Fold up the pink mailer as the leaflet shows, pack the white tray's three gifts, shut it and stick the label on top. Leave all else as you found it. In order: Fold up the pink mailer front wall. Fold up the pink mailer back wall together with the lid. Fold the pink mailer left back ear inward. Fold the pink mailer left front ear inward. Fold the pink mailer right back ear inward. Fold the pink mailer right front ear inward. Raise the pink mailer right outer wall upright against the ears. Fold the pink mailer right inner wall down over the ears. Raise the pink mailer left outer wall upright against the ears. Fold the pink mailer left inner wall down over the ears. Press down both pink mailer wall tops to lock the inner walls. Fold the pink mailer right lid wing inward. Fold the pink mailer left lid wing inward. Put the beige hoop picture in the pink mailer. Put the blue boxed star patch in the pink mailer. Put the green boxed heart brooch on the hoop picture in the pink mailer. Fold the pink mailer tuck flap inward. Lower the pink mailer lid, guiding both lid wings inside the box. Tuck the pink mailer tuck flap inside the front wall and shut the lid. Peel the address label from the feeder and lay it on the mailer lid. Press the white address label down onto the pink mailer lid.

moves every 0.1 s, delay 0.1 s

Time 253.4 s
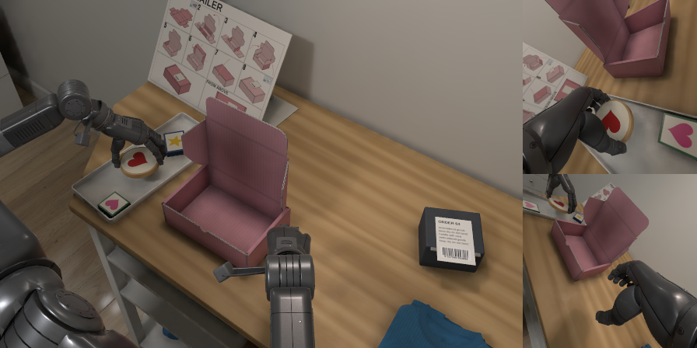C548 R503726397500599517502483598067t515506625i521588625m504588625r487589622l473589609e502679288 L421743482499600501401500487089t515503624i521401625m504399626r487404622l473409608e327718457

L511480451
L516485449500502500500
L524490451499502500500
L532494457499502500500
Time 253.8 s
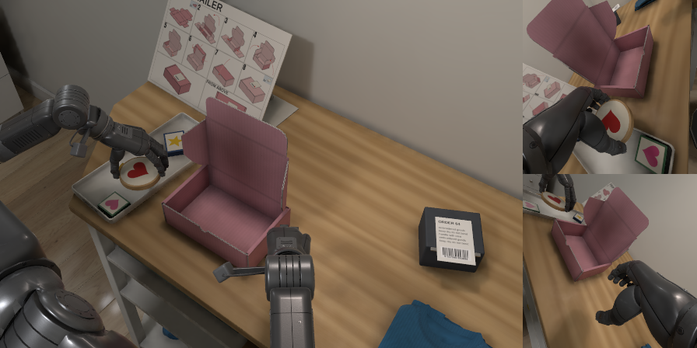C548 R503726397501599517502483598067t515506625i521588625m504588625r487589622l473589609e502679288 L427738464499600501401500490089t515503624i521401625m504399626r487404622l473409608e334721456

L540498462499502500500
L545499466t499483501r501503500e551513489
L548499471500501500500
L549499474
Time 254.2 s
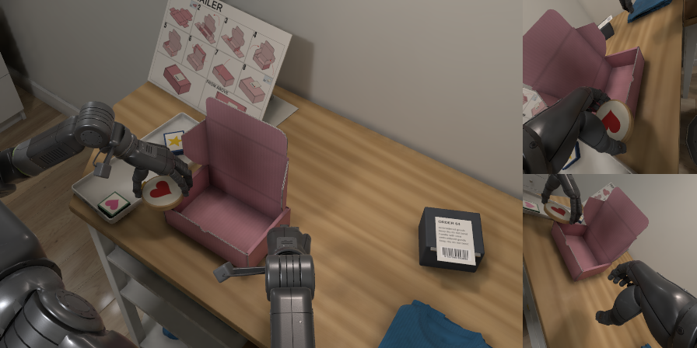C548 R504726397500599517502483598067t515506625i521588625m504588625r487589622l473589609e502679288 L448737449499600500400499492089t515504624i521401625m504399626r488404621l473408608e354726452

L550500479500501499500
L552500482
L553499485e546485501
L552499486e543476511
